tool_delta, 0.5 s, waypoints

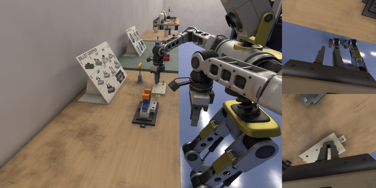R 109 469 1040, 0 100 0, 55 0 84, 10. L 184 355 465, 0 100 0, 18 0 98, 26. Base. Camera 507, 0 48 88, 100 0 0

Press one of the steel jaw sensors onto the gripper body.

R477487464500500495490 L500500500 B500500500
